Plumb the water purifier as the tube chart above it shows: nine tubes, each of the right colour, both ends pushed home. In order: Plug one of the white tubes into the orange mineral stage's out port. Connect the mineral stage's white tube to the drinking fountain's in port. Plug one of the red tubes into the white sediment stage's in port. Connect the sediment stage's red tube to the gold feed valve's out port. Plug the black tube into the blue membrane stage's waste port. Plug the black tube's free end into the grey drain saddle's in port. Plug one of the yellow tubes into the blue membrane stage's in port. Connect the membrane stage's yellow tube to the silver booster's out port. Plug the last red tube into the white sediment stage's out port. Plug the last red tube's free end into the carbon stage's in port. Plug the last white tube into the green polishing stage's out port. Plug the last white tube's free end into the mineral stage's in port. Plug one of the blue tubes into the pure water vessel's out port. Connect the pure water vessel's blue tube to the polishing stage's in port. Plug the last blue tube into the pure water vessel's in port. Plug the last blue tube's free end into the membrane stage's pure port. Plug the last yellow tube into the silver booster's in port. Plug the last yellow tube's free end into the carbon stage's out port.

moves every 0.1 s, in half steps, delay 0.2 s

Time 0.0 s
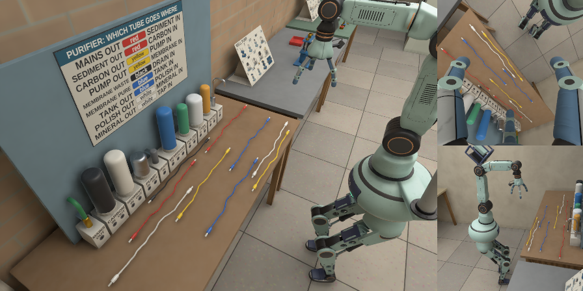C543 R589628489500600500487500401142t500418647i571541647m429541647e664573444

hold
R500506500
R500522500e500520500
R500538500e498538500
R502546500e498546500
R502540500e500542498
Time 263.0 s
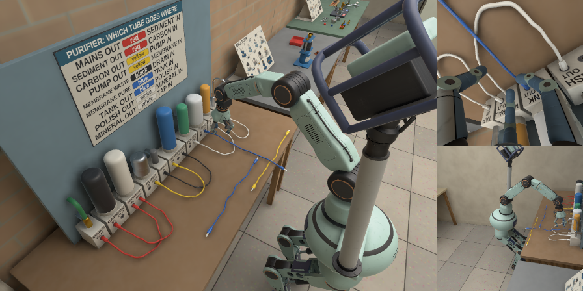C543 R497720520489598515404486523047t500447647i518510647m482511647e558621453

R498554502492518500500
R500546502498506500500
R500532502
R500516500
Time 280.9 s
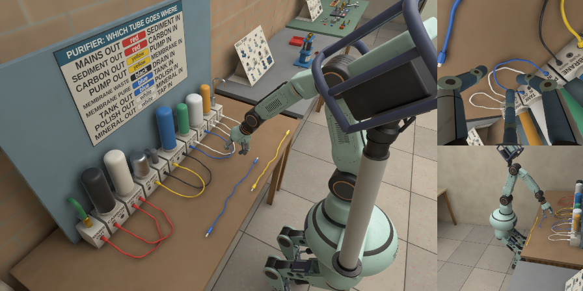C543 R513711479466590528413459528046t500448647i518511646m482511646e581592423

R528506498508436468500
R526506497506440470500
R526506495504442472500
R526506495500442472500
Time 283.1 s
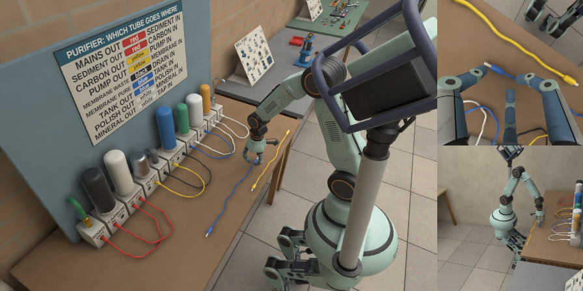C543 R540730474501600503450503414046t500448647i518511646m482511646e575598433

R500530504
R500518500
hold
hold
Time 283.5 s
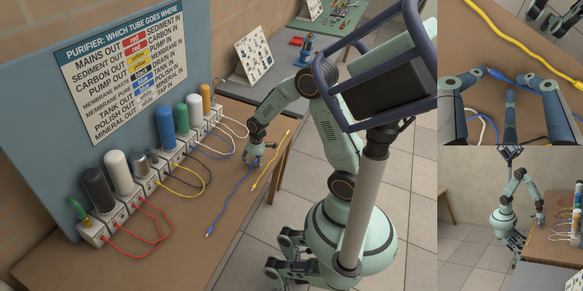C543 R540737476501600503450503414047t500447647i518511646m482511646e571602437

Rt500502499
Rt500503499i492495501m508495501
hold
Rt500503500i491494499m509495499
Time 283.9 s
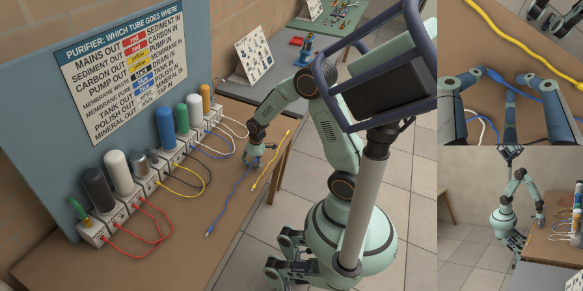C543 R540737475501600503450504414046t500447646i517511646m482510646e571602437

Rt500502501i492495498m508495498
Rt500501502i495497498m505497498
Rt500501503
Rt500500502
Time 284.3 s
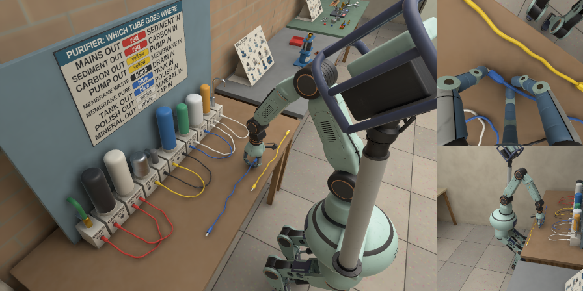C543 R540737475502600503450504414031t500448646i508505646m491505646e571602437

hold
Rt500500499
Rt500500497
Rt500499496
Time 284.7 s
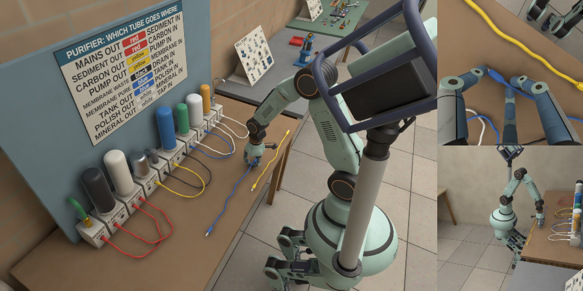C543 R540736475502600504450504414031t500448648i508504646m492504646e571601437

Rt500499496
Rt500500498
Rt500501501
R500498500500500496500t500501503
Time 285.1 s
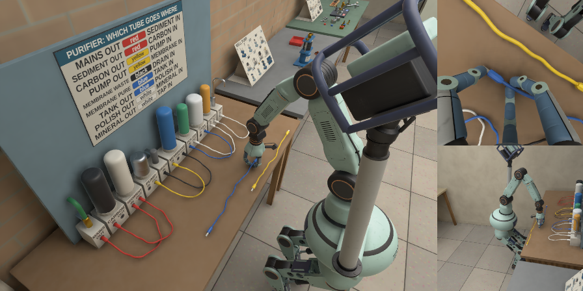C543 R540737475502600503450504414031t500447644i508504646m492504646e571602437

R500498500502502494500t500501504
R498498500507502490500t500502504
R496496498511502485500t500502503
R496496496515502483500
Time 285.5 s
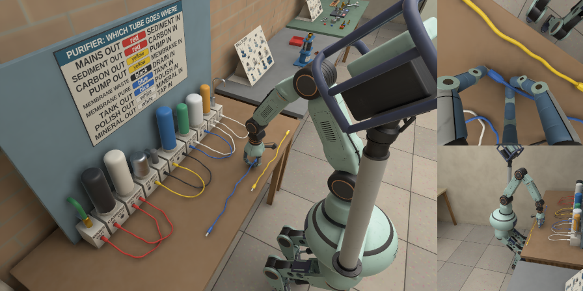C543 R540737475504600504449505414031t500448646i508504646m492504646e571602437

R496494498519500483500t500499499
R498494498521500483500t500499498
R498496496523500485500
R498496496525498487500t500499499
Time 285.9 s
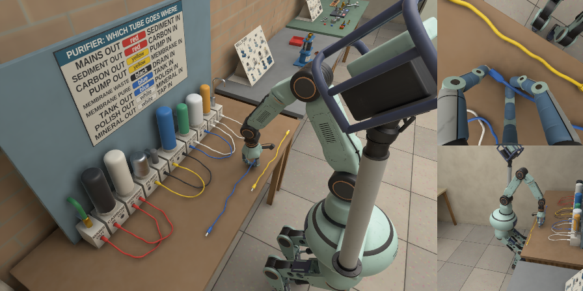C543 R540735475517597516451523416030t500449648i508504646m492504646e567603433

R498496496525498489500
R498496496527498489500
R498496496531496490500
R498496496535498484500
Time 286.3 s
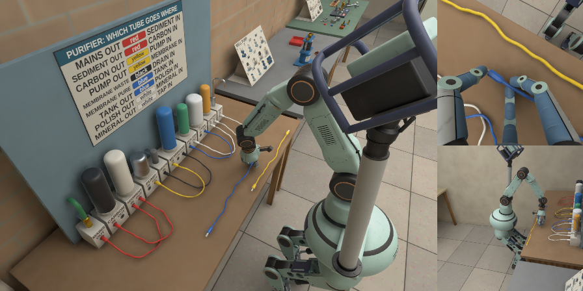C543 R540735475525592531454540421031t500448647i508504646m492504646e564603431

R498494496539500478500
R496494494546500473500
R496494494550500473500
R496494496545498477500
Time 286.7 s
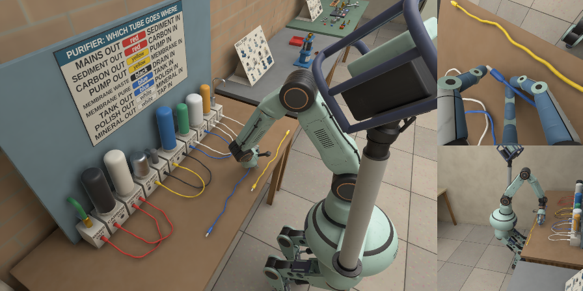C543 R540733475534577554462564433031t500447647i508504646m492504646e556607427

R498496498533496484500
R500500498519498491500
hold
hold
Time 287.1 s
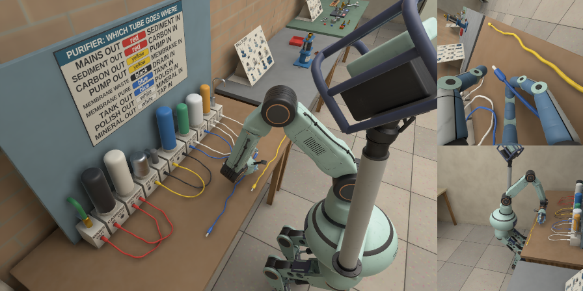C543 R539731474544550575475587457030t500447647i507503646m492504646e543618423

hold
hold
Rt500513500i496499498m504498498
Rt500518502
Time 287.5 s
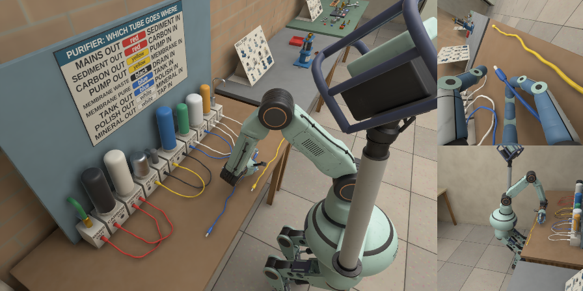C543 R539731474545547576476588459030t500447647i507503646m492504646e542620423

Rt500513503
Rt500514502
Rt500516500
Rt500519498
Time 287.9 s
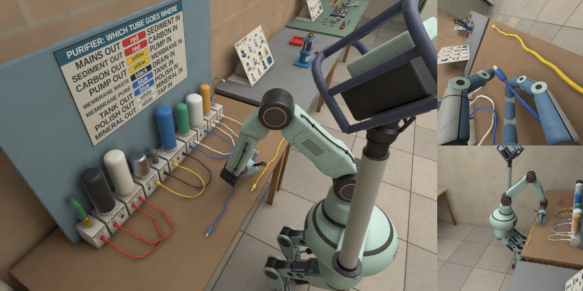C543 R539731474545547576476588459019t500463649i507503646m493503646e542620423

Rt500519496
Rt500518495
Rt500519494
Rt500519493
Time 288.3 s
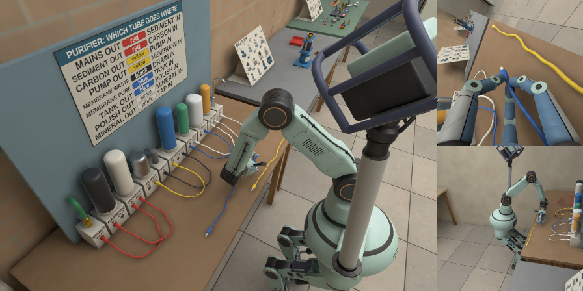C543 R539731474545547576476588459006t500483648i507503646m493503646e542620423

Rt500512495
Rt500507496
Rt500506496
Rt500506497
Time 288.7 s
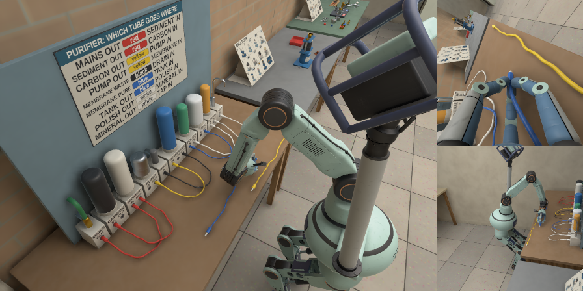C543 R539731474545547576476588459003t500490648i507507646m493507646e542620423

R500496500
R502478500498500498500
R502454500496502498500
R500414502492506498500
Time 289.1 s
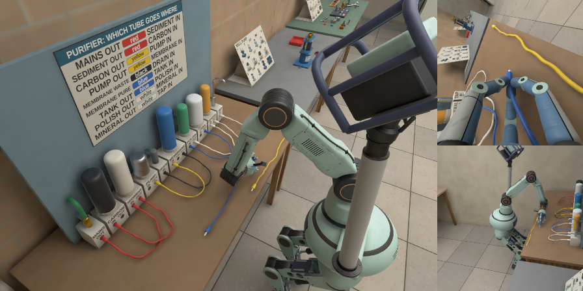C543 R539730474545547576476588459003t500489648i507506646m493506646e543618423

R500380502488508499500
R500354502484508503500
R500342502482508507500
R502334502477506513500
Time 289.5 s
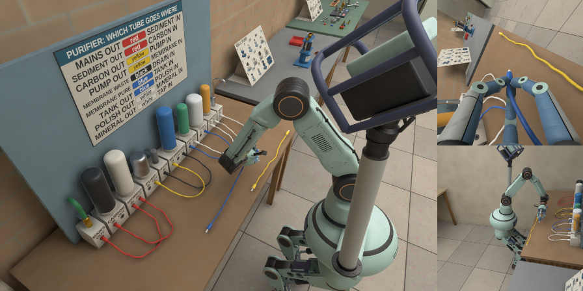C543 R539713474548551572476586455003t500489648i507506646m493506646e555607421

R502334502477504517500
R504332502477500519500
R508342502477494521500
R520364503479482519500
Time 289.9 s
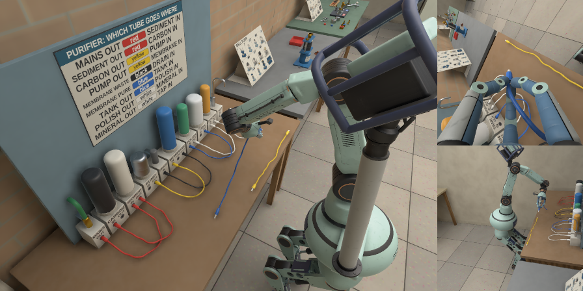C543 R539678474544567560466574443003t500489648i507506646m493506646e582590415

R540388502483470515500
R562424503493460510500
R580454503502452506500
R586470505510450501500
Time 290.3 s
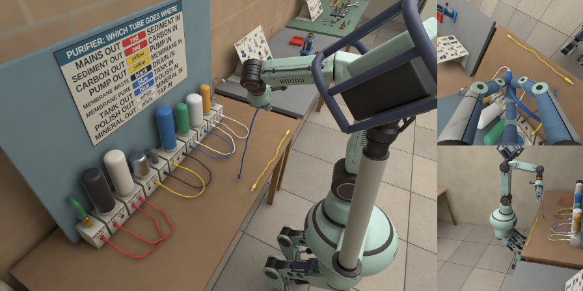C543 R545646475524581553467558425003t500489648i507506646m493506646e612585404

R580480506518452499500
R553498513520456499500
R523514519518462499500
R490534531516464499500
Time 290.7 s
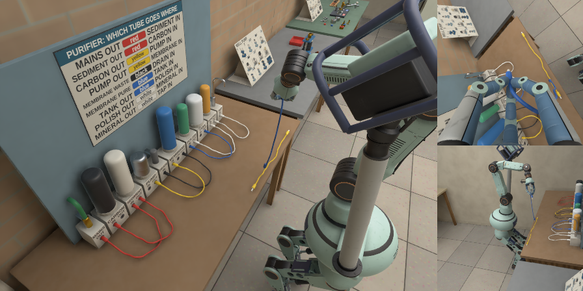C543 R560640476503578563492563423003t500489648i507506646m493506646e631587389

R464548540512466499500
R445552555510468501500
R432552568510470505500
R424556574508472506500
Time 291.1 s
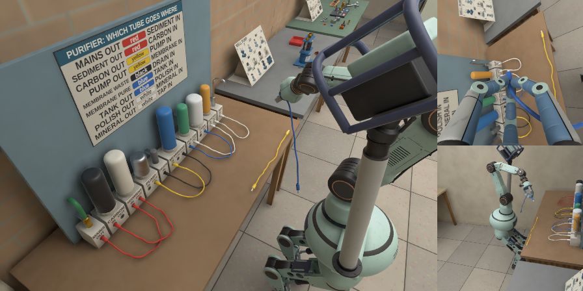C543 R559647483485570570513572431003t500489648i507506646m493506646e631589380

R416566577506472508500
R414576571503474512500
R416588561503474516500
R428600542501474518500
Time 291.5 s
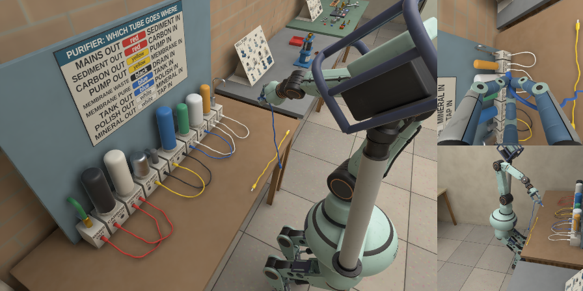C543 R541661500466565568525576440003t500489648i507506646m493506646e609585397

R443608521499476518500
R454610503499478518500
R460608492501476518500
R461600486505476518500
